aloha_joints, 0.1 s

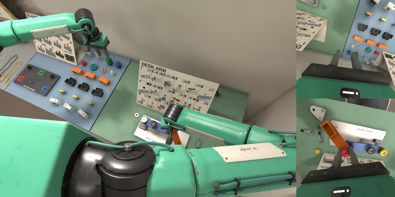R joints 39 75 -88 131 -134 66 -115, 298 -335 160, -1 0 -100, -3 100 0, 27. L joints 85 21 -97 86 -95 81 -125, 622 47 321, 0 0 -100, 19 98 0, 37. Torso joints 870. Base. Camera 89 -326 968, 41 15 -90, 11 -99 -11
[1.476, 0.361, -1.691, 1.496, -1.650, 1.412, -2.186, 0.33, 0.677, 1.307, -1.532, 2.293, -2.338, 1.149, -2.012, 0.24, 0.870, 0.000, 0.000, 0.000]

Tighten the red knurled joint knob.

[1.477, 0.361, -1.691, 1.496, -1.650, 1.412, -2.186, 0.33, 0.645, 1.309, -1.499, 2.295, -2.342, 1.150, -1.658, 0.21, 0.870, 0.000, 0.000, 0.000]
